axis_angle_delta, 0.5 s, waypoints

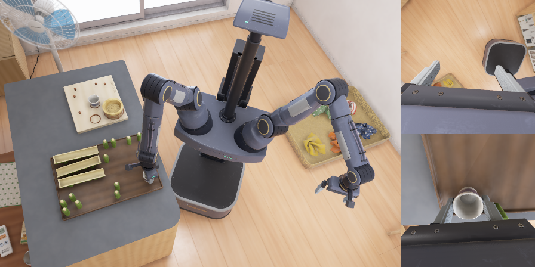R 376 -272 44, 0 0 -100, -77 -64 0, 55. L 307 498 274, 0 0 -100, 0 -100 0, 110. Camera 938 -37 1509, -51 -4 -86, -27 95 12

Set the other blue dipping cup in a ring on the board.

right position: -3.3 -5.7 7.0; rotation: -0.02 -0.14 -0.99 1.6; gripper: 4.5
left position: -0.1 0.0 0.0; rotation: 0.05 -0.40 0.91 0.1
